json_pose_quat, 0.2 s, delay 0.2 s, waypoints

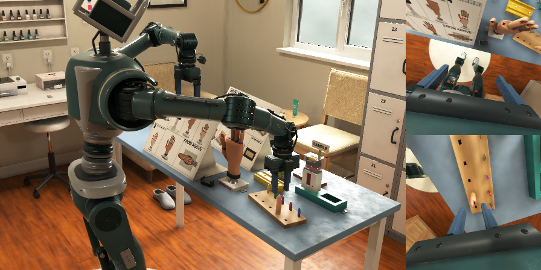R 528 -301 115, 0 -2 -100, 100 3 0, 36. L 336 65 356, 0 0 -100, 21 -98 0, 110. Base. Camera -262 -1443 806, 38 86 -35, 92 -40 1
{"right": {"position": [0.528, -0.301, 0.115], "rotation": [0.008, 0.697, 0.717, -0.008], "gripper": 0.036}, "left": {"position": [0.336, 0.065, 0.356], "rotation": [0.000, 0.994, 0.107, -0.001], "gripper": 0.110}, "base": [0.000, 0.000, 0.000]}

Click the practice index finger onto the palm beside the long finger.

{"right": {"position": [0.528, -0.300, 0.087], "rotation": [0.007, 0.698, 0.716, -0.008]}, "left": {"position": [0.336, 0.064, 0.356], "rotation": [0.000, 0.994, 0.109, -0.001]}}
